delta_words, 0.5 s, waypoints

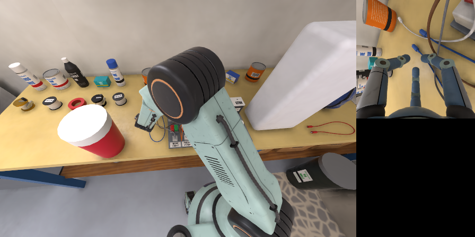R -169 580 476, -12 62 78, 9 79 -61, 28, tips 0 -22 146, 19 11 146, -19 11 147. Base. Head -5 55. Camera 639, 0 82 57, 100 0 0

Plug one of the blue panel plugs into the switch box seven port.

R left 4 down 25 away 45 ccw 1 open 1t500499500i500500500m500500500
